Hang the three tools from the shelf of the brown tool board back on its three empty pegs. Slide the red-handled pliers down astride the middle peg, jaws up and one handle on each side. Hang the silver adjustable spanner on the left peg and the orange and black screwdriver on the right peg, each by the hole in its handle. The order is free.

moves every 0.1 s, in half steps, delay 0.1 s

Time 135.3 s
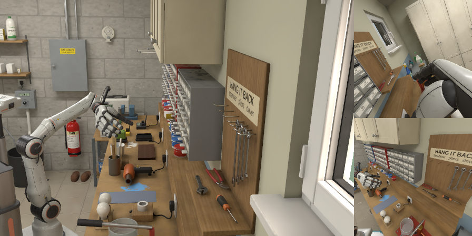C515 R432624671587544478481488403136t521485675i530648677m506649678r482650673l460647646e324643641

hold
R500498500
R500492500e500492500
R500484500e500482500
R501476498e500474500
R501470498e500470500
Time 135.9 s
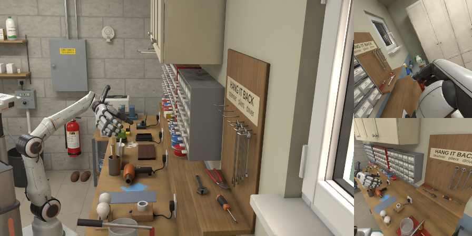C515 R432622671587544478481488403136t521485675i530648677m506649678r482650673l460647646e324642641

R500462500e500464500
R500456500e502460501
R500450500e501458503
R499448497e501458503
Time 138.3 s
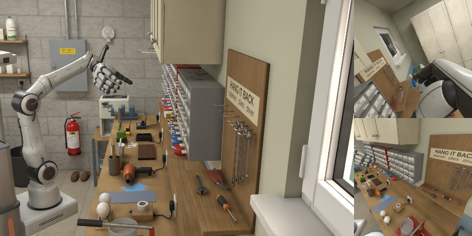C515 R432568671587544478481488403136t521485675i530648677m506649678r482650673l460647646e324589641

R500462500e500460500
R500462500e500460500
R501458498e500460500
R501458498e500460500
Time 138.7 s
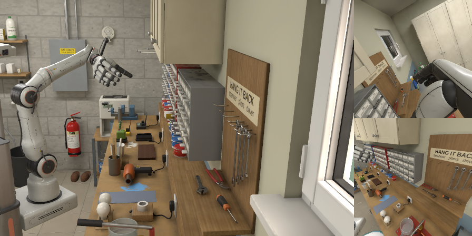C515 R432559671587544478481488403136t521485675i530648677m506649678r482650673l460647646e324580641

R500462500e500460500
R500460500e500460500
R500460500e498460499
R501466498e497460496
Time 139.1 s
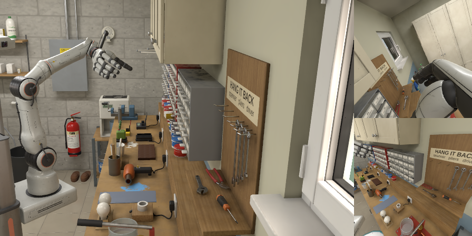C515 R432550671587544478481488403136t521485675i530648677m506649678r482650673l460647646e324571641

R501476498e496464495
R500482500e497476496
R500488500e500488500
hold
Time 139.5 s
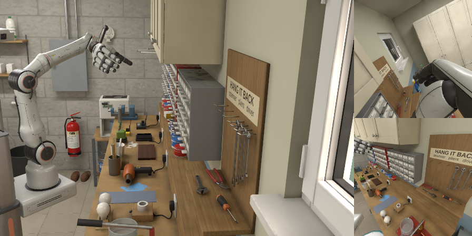C515 R432544671587544478481488403136t521485675i530648677m506649678r482650673l460647646e323564641

hold
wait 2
Rm500499500
Ri498500500m500483501r500491501l500499501
Ri495500500m501438481r500454496l502475509
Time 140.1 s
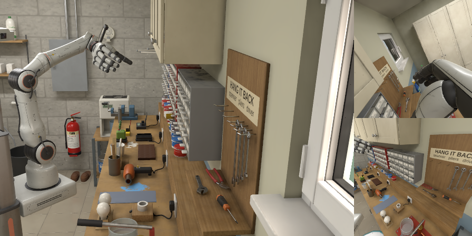C515 R432544671587544478481488403136t521485675i530648677m506648678r482650673l460647646e324564641

Ri493500499m502419447r502414462l507431500
Ri494500499m503437436r503423433l510412463
Rm502474452r503458429l507438435
Rm501494480r502491458l503478441
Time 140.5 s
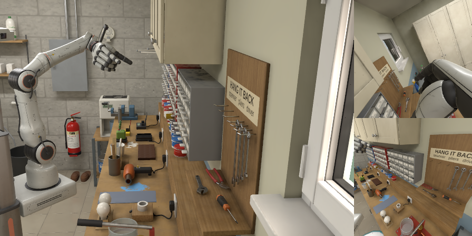C515 R432544671587544478481488403101t521484675i522648676m508564621r484560622l469563630e324564641

Rm500498491l500499471
Rm500500494r500500497l501500495
Rr500500498l501500497
hold
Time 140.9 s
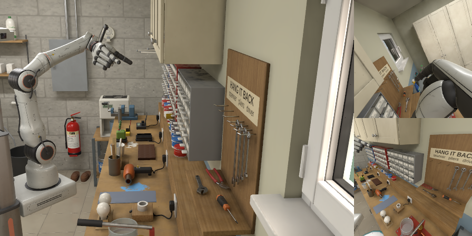C515 R432544671587544478481488403100t521484675i522648676m508562606r486557595l470554587e324564641

Rl500501498
Rl500500499
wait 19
R531520484487502504500t500503501i499490502
R564540468470506509500t500508501i499484502
R579554460467506512500t500511501i500482501
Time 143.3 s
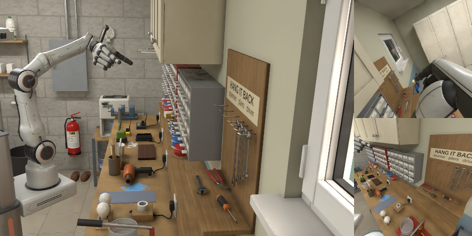C515 R434545669586544476481484403098t521485675i522646676m508562606r486557594l470555585e324563641

R578556459469502516500t500512500i500487500
R573560455475500518500t500512500i500488500
R570564453478498520500t500512500i500486500
R564566450481498524500t500513500i500487499
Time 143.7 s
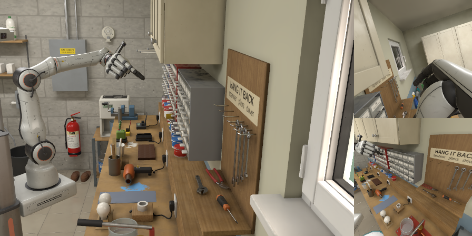C515 R451558660580547463482460410073t522499676i521626678m508562606r486557594l470555585e326563646

R560568450484496526500t500513500i500487491
R556572448491494527500t500512500i501487482
R553572446494494529500t500510498i502488481
R550572443496492529500t500510492i502490488
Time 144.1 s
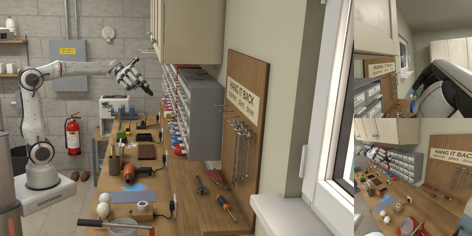C515 R465573649572557460494448415048t522515677i522606669m508562606r486557594l470555585e329563649

R547572443498490530500t501511484i502490496
R546572443502490530500t500508484i501494499
R547572441506488532500t501508486i501495500
R547568439508484531500t501510492
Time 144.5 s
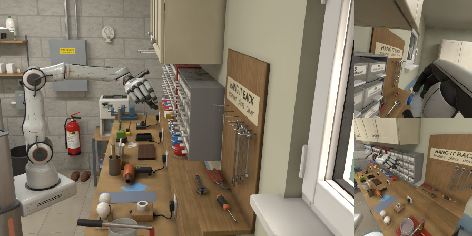C515 R475590637559572463512447416028t523529662i524594657m509562605r486557594l470555585e333563651

R547562439510482528500t502510496i500498500
R549552435512478524500t500502501
R553540433513474523500i500495498m500500498r500500498l500501499
R558522427511472517500t500500499i500500499m501500500r499500500l500501500
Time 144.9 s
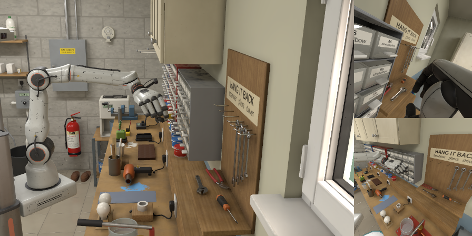C515 R486605624545586476534459416017t524539655i525592657m509562605r486557594l470555585e339563652

R564504420508470511500t501503498i500498499m500500501r499500500
R562488415502470505500t501505498i500502500r500500501
R558476411495472502500i500501501
R551474410491474500500
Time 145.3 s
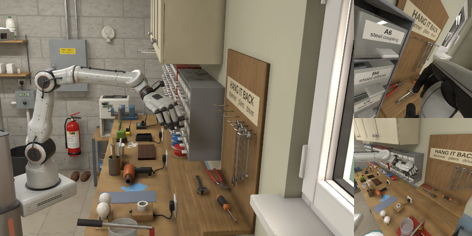C515 R500608608537592490557469424016t524539654i525591656m509562605r485557594l469556585e350565648

R547478409488476501500
R541486413485478503500
R536496417482478509500
R532512426482476513500
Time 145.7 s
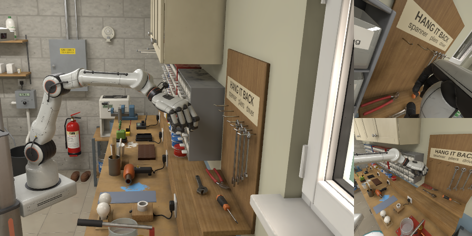C515 R510604589535593490572466439015t524541654i525592657m509562606r486557594l469556585e363569641

R528526438485476515500
R522536453486476518500
R517542466488474519500
R512548477490472520500
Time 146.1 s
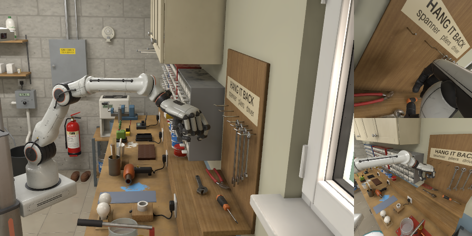C515 R516609575525596485586471457015t524541654i525592657m509562606r486557594l469556585e376577632

R510552485492472520500
R508554493493472519500
R507556499495472518500
R504554505498470517500
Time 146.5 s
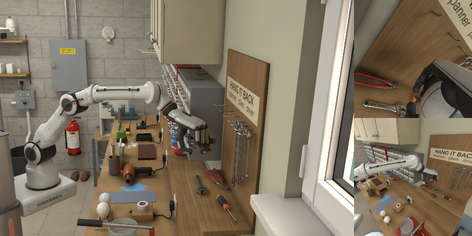C515 R519621571513597482596483479015t524541654i525592657m509562606r486557594l469556585e385586626

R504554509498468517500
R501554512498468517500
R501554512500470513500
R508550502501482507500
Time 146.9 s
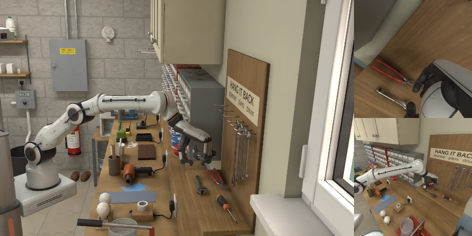C515 R520633572504598481600497503015t524541654i525592657m509562606r486557594l469556585e393595621

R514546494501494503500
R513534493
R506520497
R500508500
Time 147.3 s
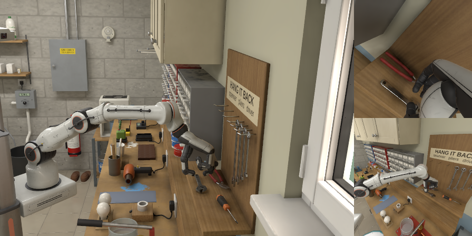C515 R522644572502598481599501512015t524541654i525592657m509562606r486557594l469556585e398603618

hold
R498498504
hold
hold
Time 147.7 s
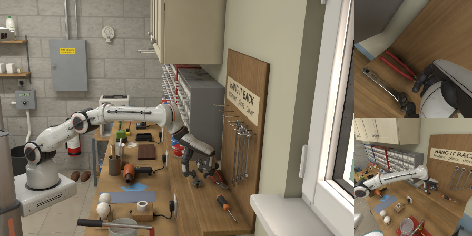C515 R523645572502598481599500511015t524541654i525592657m509562606r486557594l469556585e398603618

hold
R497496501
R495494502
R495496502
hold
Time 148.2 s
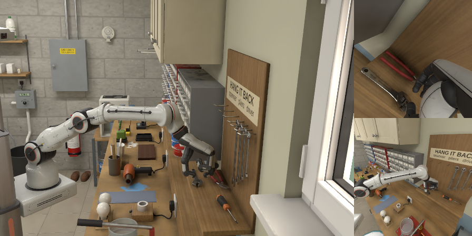C515 R522645572502598481599500511015t524541654i525592657m509562606r486557594l469556585e398602619

hold
R493500530511500501500
R487498559521500502500
R484498570523500503500
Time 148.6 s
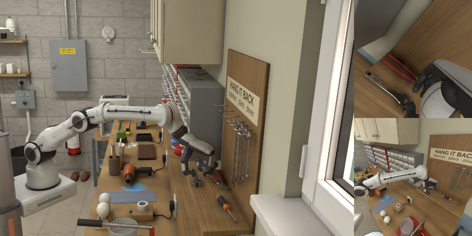C515 R522645576501599487599500511015t524541654i525592657m509562606r486557594l469556585e397601619

R485498564521500502500
R489500539515500501500
hold
hold
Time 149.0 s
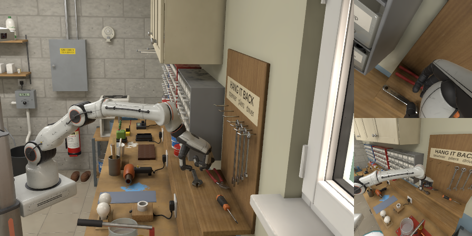C515 R519645588500600500599500511015t524541654i525592657m509562606r486557594l469556585e394596622

hold
hold
R499502502
R499508502
R497510501
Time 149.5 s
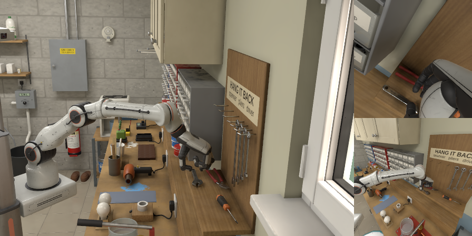C515 R520645587500600500599500511015t524541654i525592657m509562606r486557594l469556585e394596621

R497510501500502500500
R497508501
R496510503
R497510501
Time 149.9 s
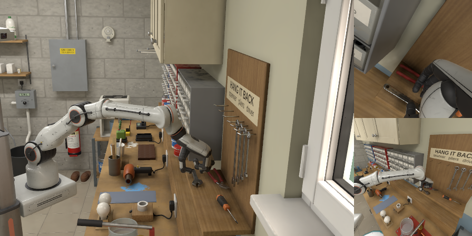C515 R520648587500600500599500511015t524541654i525592657m509562606r486557594l469556585e394596622

R497508501
R497510501
R499510502
R499508502
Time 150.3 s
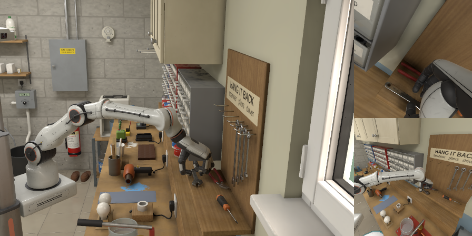C515 R520651587500600500599500511015t524541654i525592657m509562606r486557594l469556585e394596622

R497508501
R497510501
R497510501
R496510503
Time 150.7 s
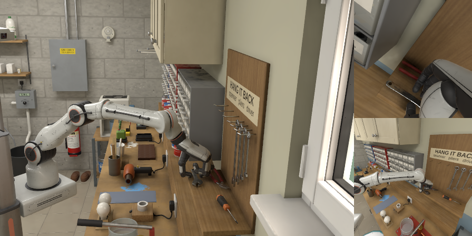C515 R520653587500600500599500511015t524541654i525592657m509562606r486557594l469556585e393595622

R497498501
hold
hold
hold
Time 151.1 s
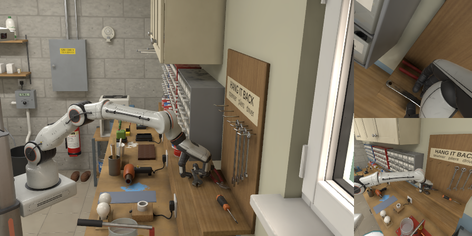C515 R520653587500600500599500511014t524541654i525592657m509562606r486557594l469556585e393595622

Ri499500500
hold
R496498503t500504500i500495500
hold
Rt500504500i501495500
Rt500503500i501495500
Ri501495500
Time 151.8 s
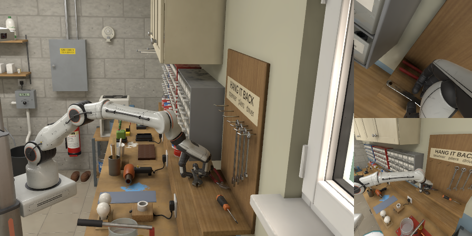C515 R520653587500600500599500511009t524545654i525588657m509562606r486557594l469556585e393595622

Rt500502500i500495500
Rt500503500i500495500
Rt500503500i500495500
Rt500504500i501494500
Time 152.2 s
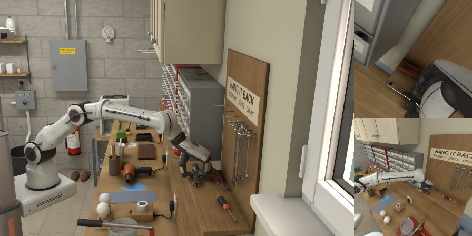C515 R520653588500600500599500511003t524548654i526583657m509562606r486557594l469556585e393595622

Rt500500499i500499499
Rt500502498i500497497m500500498r500500498l501500498
R499502502t500503498i500497497m500500495r500500496l501500496
Rt501504499i501496499r500500496
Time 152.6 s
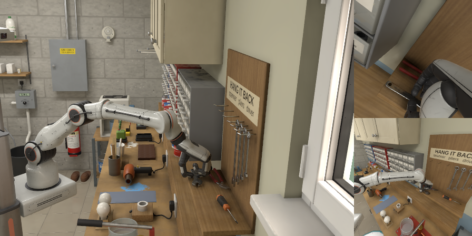C515 R520653587500600500599500511002t524548654i526580656m509562605r486557593l470556584e393595622

Rm500500495r500500496l500500496
Rm500500495r500501496l500501497
R497500501l500501497
Rm500501497r500501497
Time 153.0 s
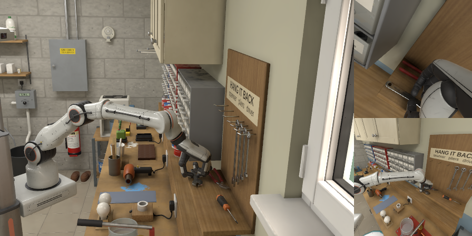C515 R520653587500600500599500511002t525548654i526580657m509562598r486557587l469557579e393595622

R499496502
R499490502
R497484501t500505498i500496498m500500499r499501499l501500499
R496478500m500500498r499502498l500501498
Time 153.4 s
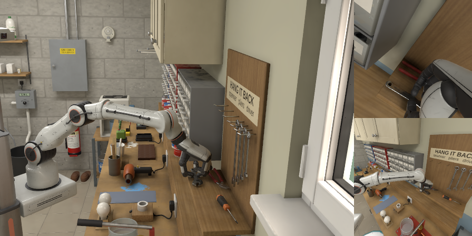C515 R520652587500600500599500511002t525548655i526580657m509563596r486558585l469557578e394596622

R493472501t501506497i501495497m500500497r500501497l500501497
R488466501m500501496r500501497
R485460499505504496500m500501496r500501497l500501497
R490462497513512489500
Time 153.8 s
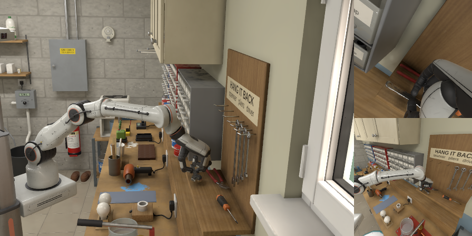C515 R518646587501600500599499510002t525549655i526580657m509563592r486559582l469558575e393595622

R497464496518520482500m500500498r500502498
R499466497519522481500
R496466498519522481500
R494468499519522481500
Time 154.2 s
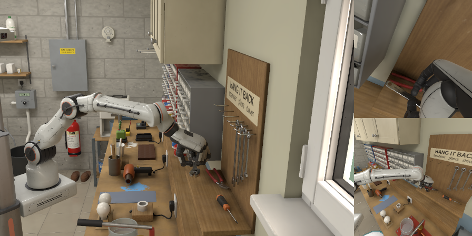C515 R519638587514598513599486495002t525549655i526580657m509564590r486561580l469559573e386588622

R494468499519524481500
R493468501519524481500
R493470501521522482500
R493474501521522482500
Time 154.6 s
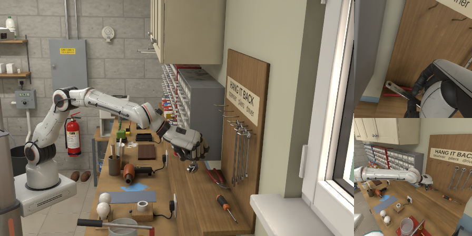C515 R519632587531592524593475475002t525549655i526580657m509564589r486561580l469559573e377580625

R494476503520522483500
R495476506520522483500
R495476506520524483500
R495476506520524483500
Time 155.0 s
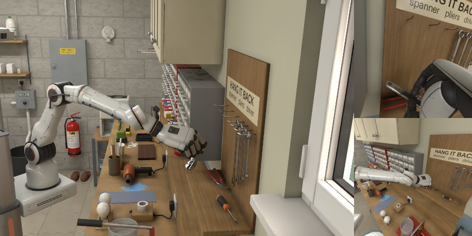C515 R519626588548582532583469455002t525549655i526580657m509564589r486561580l469559573e370575628

R495476506520524483500
R495476504519524485500
R497476505521524486500
R500472504521526486500
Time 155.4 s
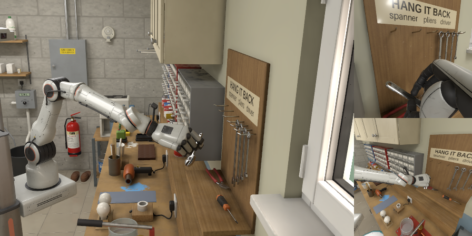C515 R519620589563570533569468435002t525549655i526580657m509564589r486561580l469559573e364571633

R501470503518526487500
R501464503516526486500
R501460503518526487500
R502454501518526487500
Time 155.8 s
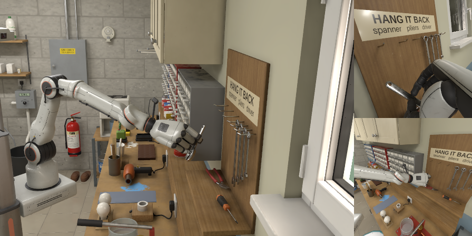C515 R520613589577557529551473419002t525549655i526580657m509564589r486561580l469559573e361569637

R502452501518526487500
R503450504518526487500
R502448505519524490500
R501446507521524490500
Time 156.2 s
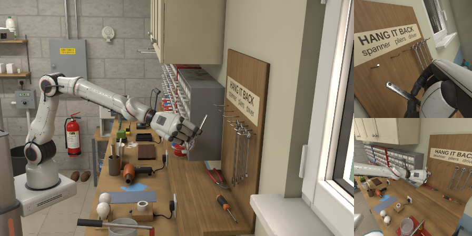C515 R522602588587545521532482407002t525549655i526580657m509564589r486561580l469559573e358568640

R499442511523524490500
R495440513523524490500
R499454515522520493500
R513480514
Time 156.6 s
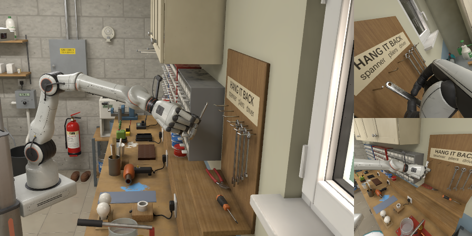C515 R522589590593536512514498401002t525549654i526580657m509564589r486561580l469559573e357567643

R523502508503502499500
R515506501
hold
hold
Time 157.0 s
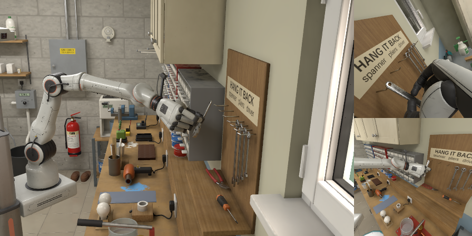C515 R525589591593535511511501401002t525549654i526580657m509564589r486561580l469559573e360568643

hold
R504502502
R510506503499500497500
R512506504
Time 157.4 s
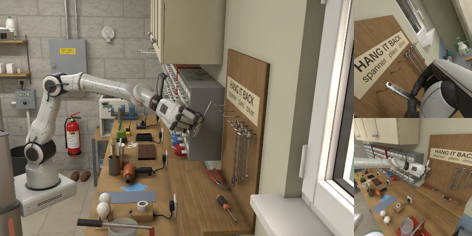C515 R526589591593535511511501401002t525549654i526580657m509564589r486561580l469559573e360568643

R509502505
R509500505
R510504503501500498500
R511506501501500494500
